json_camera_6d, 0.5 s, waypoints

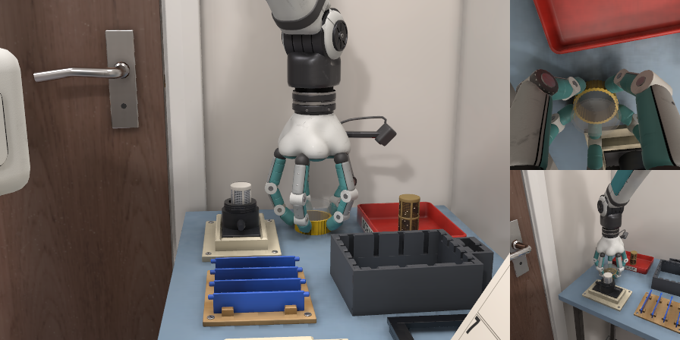R 83 64 921, 2 97 24, -87 13 -48, 48, tips 0 -31 147, 31 -10 146, 19 27 146, -18 25 147, -29 -9 146. Camera 307, -1 -97 -24
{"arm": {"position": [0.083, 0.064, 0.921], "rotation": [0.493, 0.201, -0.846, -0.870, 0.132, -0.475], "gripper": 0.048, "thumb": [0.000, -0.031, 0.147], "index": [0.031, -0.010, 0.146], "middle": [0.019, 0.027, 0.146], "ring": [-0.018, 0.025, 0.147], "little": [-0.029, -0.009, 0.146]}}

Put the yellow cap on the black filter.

{"arm": {"position": [0.073, -0.003, 0.900], "rotation": [0.523, 0.197, -0.829, -0.852, 0.140, -0.504], "gripper": 0.031, "thumb": [0.000, -0.005, 0.131], "index": [-0.006, 0.002, 0.123], "middle": [-0.002, -0.003, 0.124], "ring": [0.004, -0.006, 0.122], "little": [0.005, 0.002, 0.124]}}
